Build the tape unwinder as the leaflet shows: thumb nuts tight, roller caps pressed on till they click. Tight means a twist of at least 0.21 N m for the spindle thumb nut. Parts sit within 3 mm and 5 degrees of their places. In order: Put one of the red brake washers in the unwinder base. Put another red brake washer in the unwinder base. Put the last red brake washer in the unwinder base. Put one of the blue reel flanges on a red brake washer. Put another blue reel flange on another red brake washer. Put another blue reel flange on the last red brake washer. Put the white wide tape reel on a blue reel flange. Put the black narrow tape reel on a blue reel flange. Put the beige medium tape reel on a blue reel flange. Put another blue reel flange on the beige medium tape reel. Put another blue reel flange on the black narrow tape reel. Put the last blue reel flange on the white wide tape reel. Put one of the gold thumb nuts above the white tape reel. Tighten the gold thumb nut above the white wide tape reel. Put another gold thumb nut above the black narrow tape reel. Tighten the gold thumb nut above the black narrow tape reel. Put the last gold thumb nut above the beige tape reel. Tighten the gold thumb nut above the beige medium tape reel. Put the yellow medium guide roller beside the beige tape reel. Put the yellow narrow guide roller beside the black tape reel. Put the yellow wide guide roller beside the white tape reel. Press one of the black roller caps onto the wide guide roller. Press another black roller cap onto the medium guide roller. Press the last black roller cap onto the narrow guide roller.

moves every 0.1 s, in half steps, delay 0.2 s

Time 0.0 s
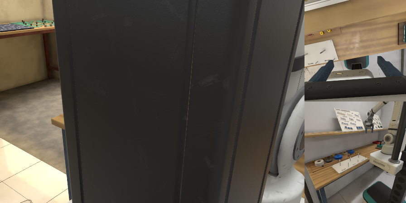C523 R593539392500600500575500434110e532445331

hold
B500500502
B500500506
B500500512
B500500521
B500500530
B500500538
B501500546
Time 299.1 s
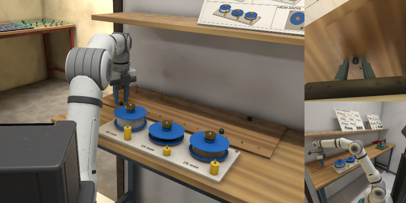C523 R472613504500600500582500557032e463552412

hold
R500500500500498500468
hold
R500498500500500500500
hold
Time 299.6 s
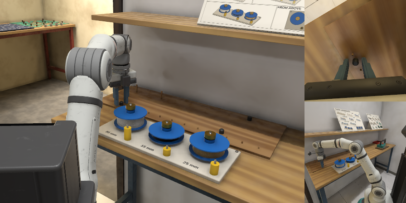C523 R472614504500600500582500558031e463552412

hold
hold
R501494498
R499482496500502500500
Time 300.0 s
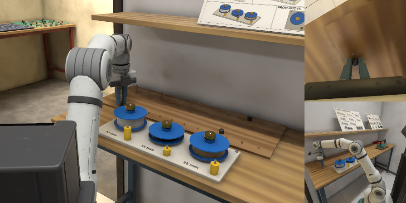C523 R472614504500600500582500557015e463552412

R499474481500506500500
R495476459502514499500
R493474436502524499500
R492468417502532501500
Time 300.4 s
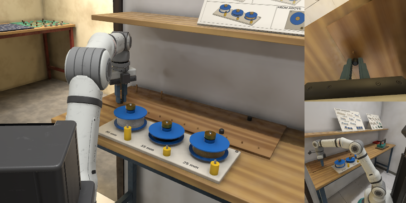C523 R472610502500600500584500555015e463549407

R493464407500538500500
R494456403500540500500
R498456404498538501500
R502460403498538501500
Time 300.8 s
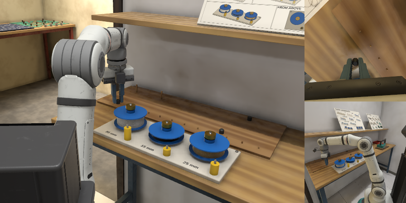C523 R470604484501600502594499533015e461542388

R507470400498540501500
R514480398498540499500
R526492401498538501500
R539500407498536501500
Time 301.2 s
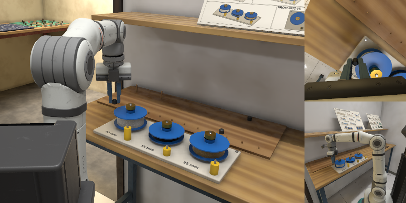C523 R471596463500600502600500504015e459538368

R544502417498534499500
R542504431498530499500
R536510448498524499500
R527514462498518499500
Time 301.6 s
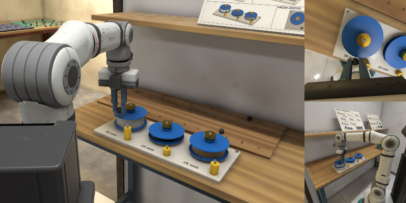C523 R479596444500600501598500479015e456539353

R517516476498510499500
R508514488500504500500
hold
R500502500
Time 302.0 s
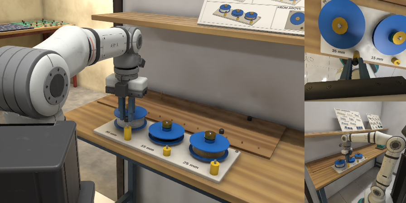C523 R484599437500600500595500468015e454539349

hold
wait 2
R500502500
R499506502
R499508502
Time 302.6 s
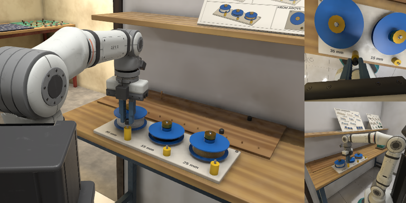C523 R484600437500600501595500468015e454539349

R500508500
R500508500
R500506500
R500504500
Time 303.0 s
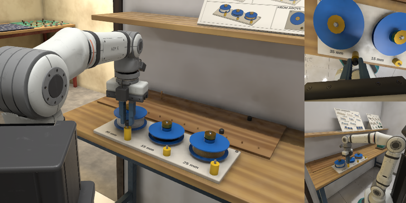C523 R484602437500600500595500468015e454539349

hold
hold
hold
R500502500
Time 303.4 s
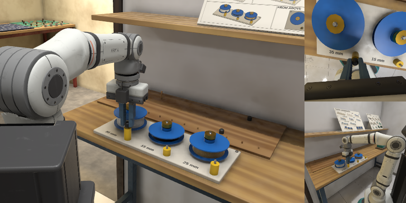C523 R484602437500600500595500468015e454539349

R500506500
R500508500
R500510500
R500512500
R500512500
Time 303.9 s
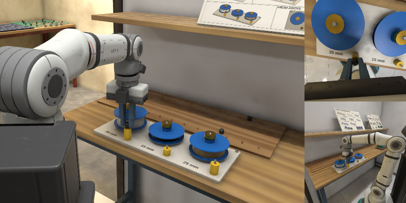C523 R484603437500600501595500468015e454539349

R499512502
hold
R499506502
R499502502
R499498502
R499496502
